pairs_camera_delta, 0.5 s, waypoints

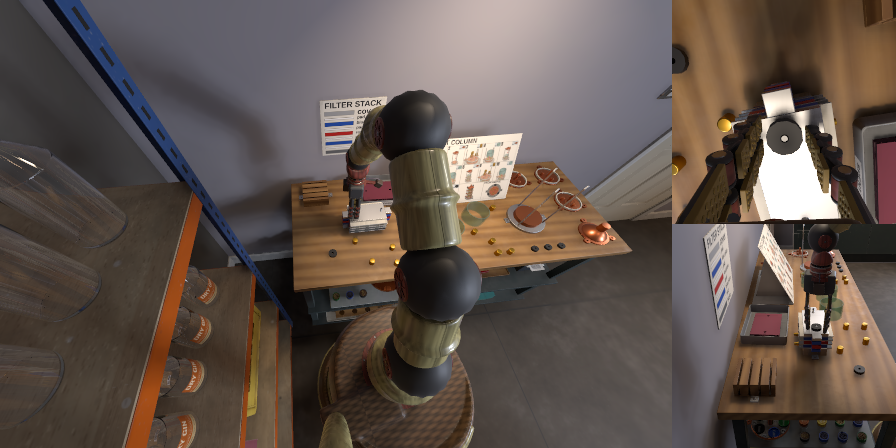R 73 -59 1011, 0 56 83, 5 -83 56, 43. Base. Camera 927, 0 -55 -83

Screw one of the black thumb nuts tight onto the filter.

position x=-1 y=-1 z=+0 rotation rx=+0.3 ry=-35.6 rz=-52.7 | base forward=+0 left=+0 turn_left=+0.0
